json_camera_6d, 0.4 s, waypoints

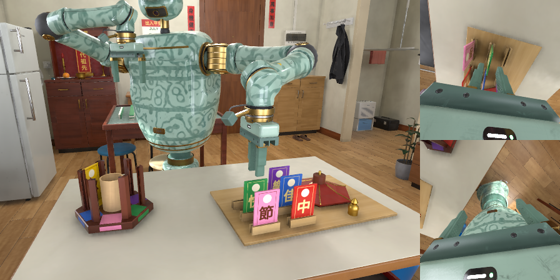R -286 -215 991, 0 96 28, -89 -12 43, 110. L 112 69 684, -1 96 28, -29 -27 92, 28. Base. Camera 403, 0 -96 -28
{"right": {"position": [-0.286, -0.215, 0.991], "rotation": [-0.451, 0.250, -0.857, -0.892, -0.121, 0.434], "gripper": 0.110}, "left": {"position": [0.112, 0.069, 0.684], "rotation": [-0.956, 0.077, -0.284, -0.294, -0.269, 0.917], "gripper": 0.028}, "base": [0.000, 0.000, 0.000]}

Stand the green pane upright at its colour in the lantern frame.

{"right": {"position": [-0.286, -0.215, 0.991], "rotation": [-0.451, 0.250, -0.857, -0.892, -0.121, 0.435], "gripper": 0.110}, "left": {"position": [0.113, 0.114, 0.696], "rotation": [-0.958, 0.075, -0.275, -0.285, -0.268, 0.920], "gripper": 0.028}, "base": [0.000, 0.000, 0.000]}
